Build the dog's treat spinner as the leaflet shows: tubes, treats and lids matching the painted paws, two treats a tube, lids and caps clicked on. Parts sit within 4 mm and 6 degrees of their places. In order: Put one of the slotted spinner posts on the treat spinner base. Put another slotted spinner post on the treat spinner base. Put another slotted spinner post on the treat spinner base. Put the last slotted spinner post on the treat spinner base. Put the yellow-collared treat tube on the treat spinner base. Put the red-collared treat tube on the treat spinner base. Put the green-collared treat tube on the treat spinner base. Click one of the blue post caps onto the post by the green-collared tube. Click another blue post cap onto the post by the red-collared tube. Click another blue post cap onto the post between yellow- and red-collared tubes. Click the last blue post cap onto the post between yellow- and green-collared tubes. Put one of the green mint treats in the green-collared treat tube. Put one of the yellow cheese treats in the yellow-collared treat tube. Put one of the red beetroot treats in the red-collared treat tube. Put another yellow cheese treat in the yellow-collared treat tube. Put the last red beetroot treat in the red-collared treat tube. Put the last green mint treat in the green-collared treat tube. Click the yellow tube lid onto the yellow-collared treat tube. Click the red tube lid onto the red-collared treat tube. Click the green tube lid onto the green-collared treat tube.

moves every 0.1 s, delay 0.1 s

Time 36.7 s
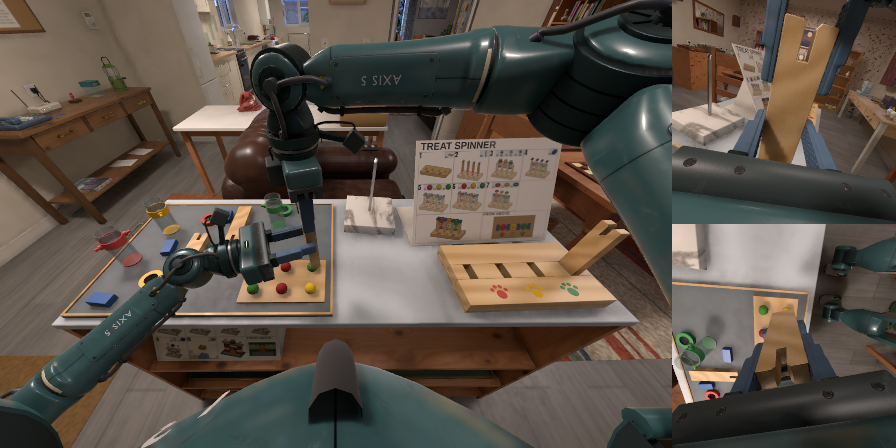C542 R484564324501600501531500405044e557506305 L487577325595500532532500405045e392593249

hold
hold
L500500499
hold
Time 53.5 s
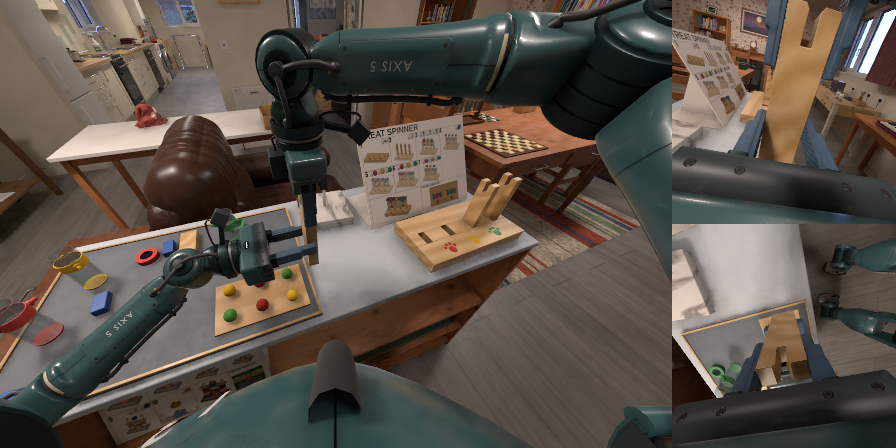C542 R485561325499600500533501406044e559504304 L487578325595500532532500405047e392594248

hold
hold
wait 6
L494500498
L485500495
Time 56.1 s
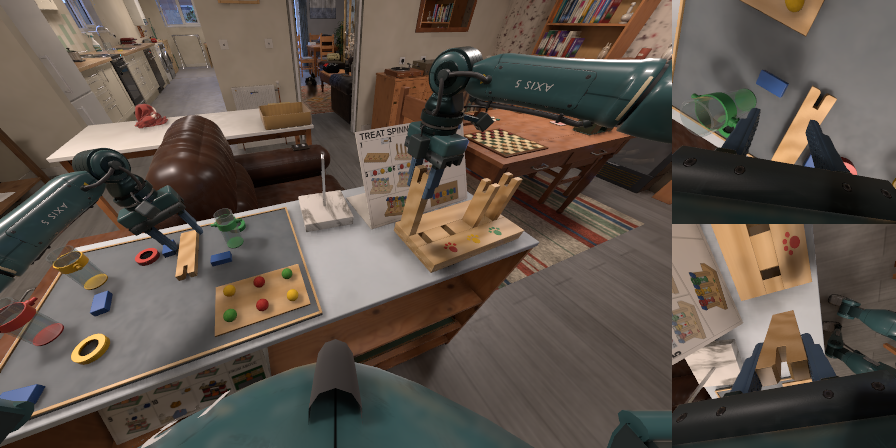C542 R550567356499600499537500407044e597515296 L397602347514599503414513450058e380560273

R561505529 L481505507499510512500
R560505528501499499500 L493503503
R549504523
R534503516
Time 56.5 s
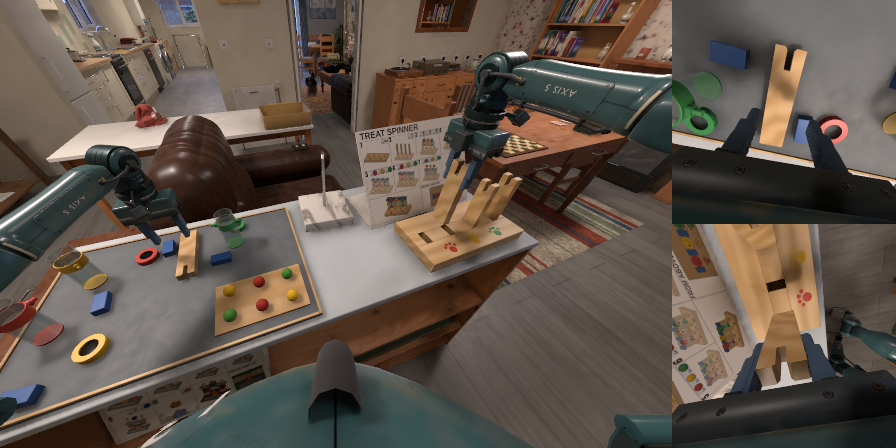C542 R575569368500600500538500408044e598519297 L390603349500600500408500461058e381559276

R518501510
R507500505
hold
hold
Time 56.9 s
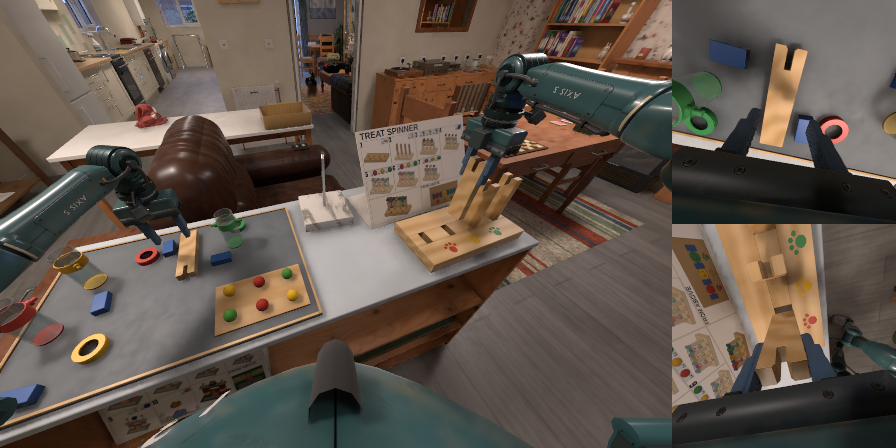C542 R582570372500600500539500408044e597520298 L390603349500600500408500461058e381559275

L501506502
L502513503
L503524505500499500500
L503531505
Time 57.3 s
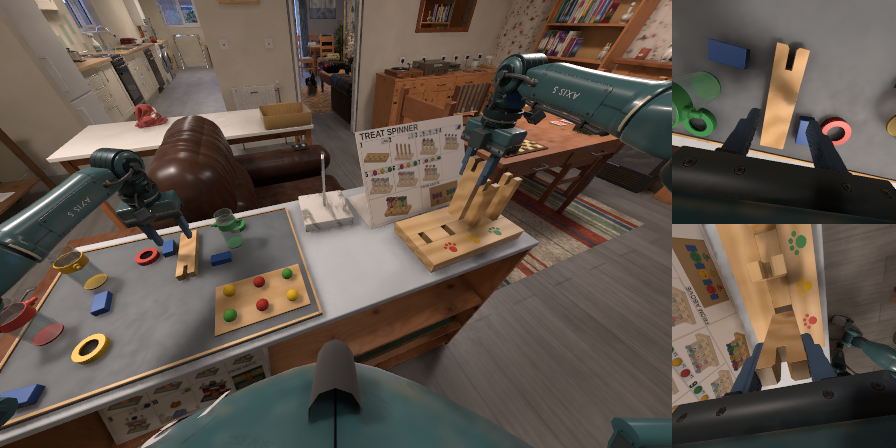C542 R582570372500600500539500408044e597520298 L390606350500600500408500461058e382560276

L503532504500499500500
L502526502
L501518501
L500511500
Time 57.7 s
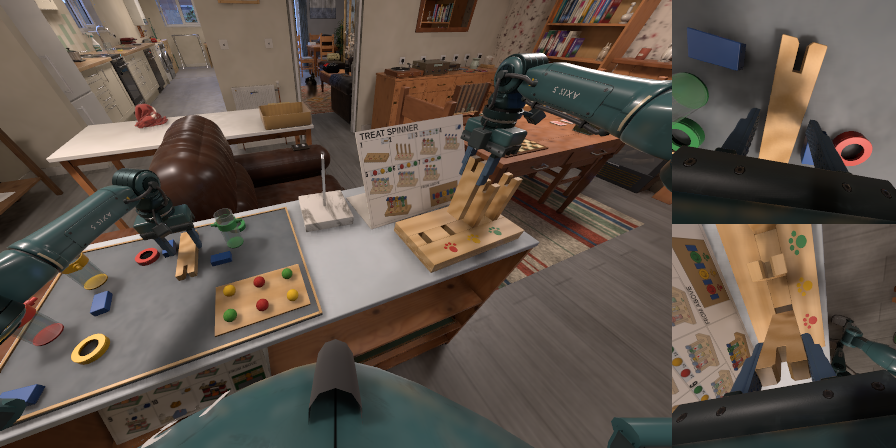C542 R582570372500600500538500408044e597520298 L391619351500600500408500460058e385565277

L499505500
L500502500
hold
L500500500500500500460
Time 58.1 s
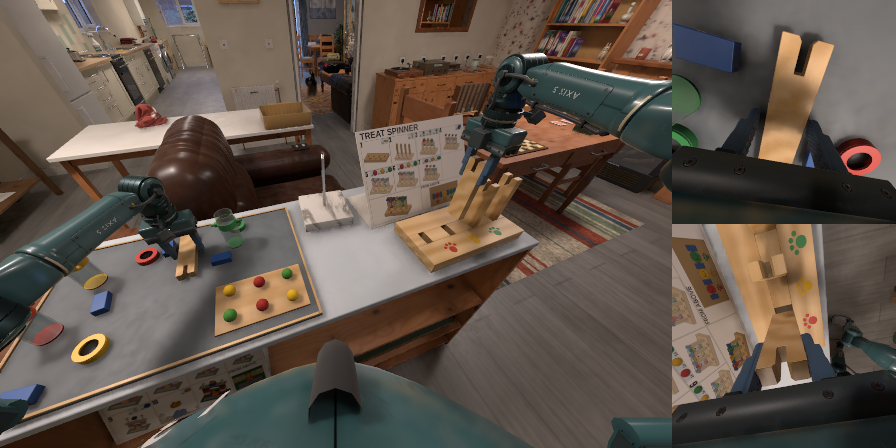C542 R582570372500600500538500408044e597520298 L391621351500600500408500460058e385565277

L500500500500500500460
L500500500500500500460
L500500500500500500460
L500500500500500500490
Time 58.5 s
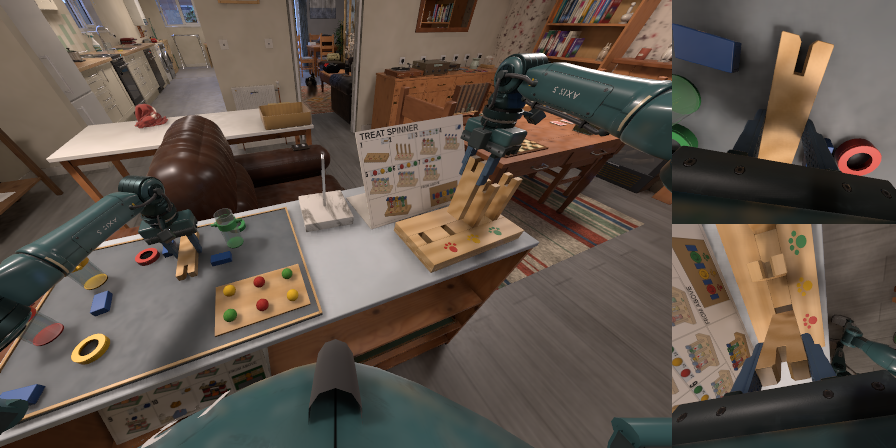C542 R582570372500600500538500408044e597520298 L391621351500600500408500460043e385565277

L500500500500500500490
L500500500500500500490
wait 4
R500503500
R500507500
R500515499500499500500
R500521499
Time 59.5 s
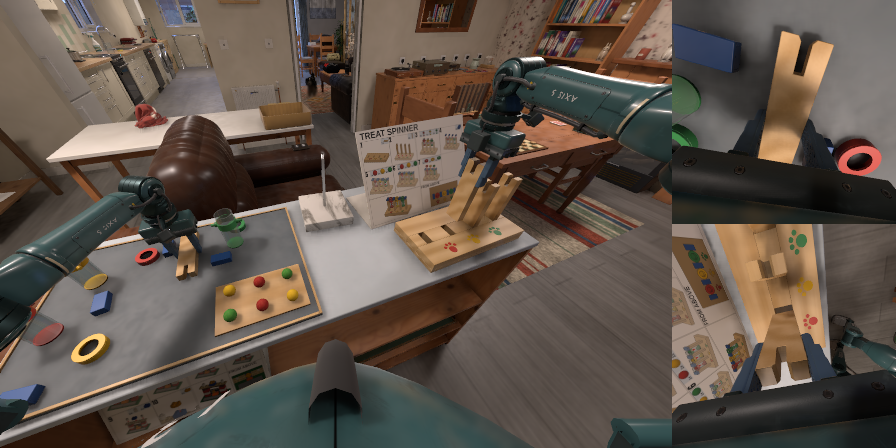C542 R582572372500600500539500408044e597521298 L391621351500600500408500460043e385565277

R500524499501500500500
R500522500
R500517499
R500512500
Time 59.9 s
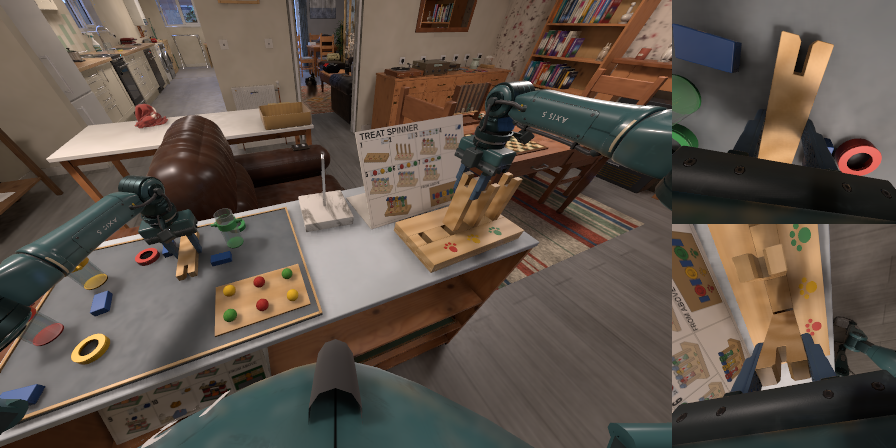C542 R582582372500600501539501408044e599525297 L391621351500600500408500460043e385565277

R500508500
R500507500
R500505500
R500503500
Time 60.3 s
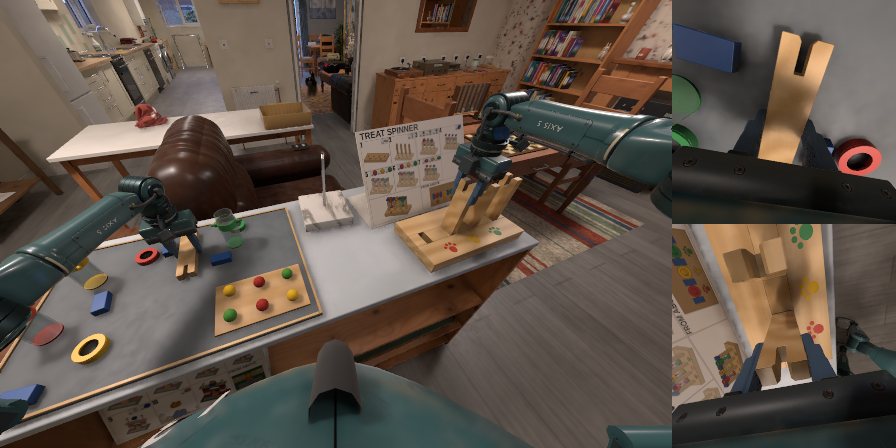C542 R582585372500600501539501408044e599527298 L391621351500600500408500460043e385565277

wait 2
R500500500
hold
L500498500
R500502500 L500490500
R500504500 L501478499500499499500
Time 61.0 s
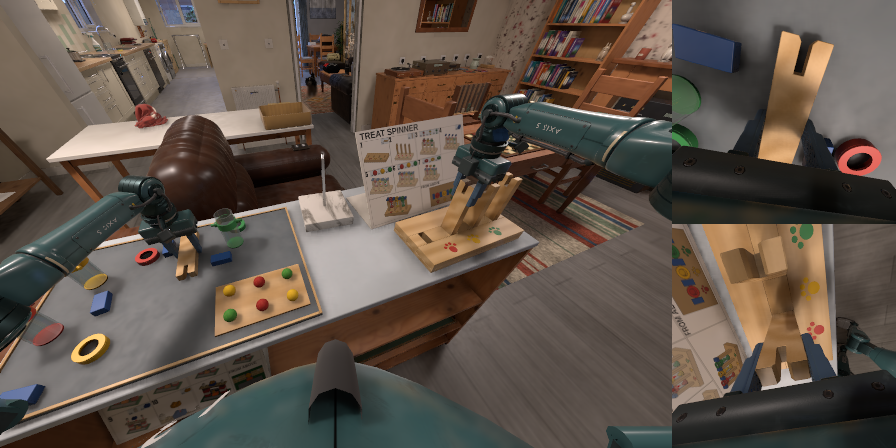C542 R582586372500600501539501408044e599527298 L391621351500600500408500460043e385565277

R500507500 L510466496501495494500
R500510500 L521459491501489487500
R500509500 L536460486501481478500e489500484
R500506500500500500514 L548462481501475471500e488507477
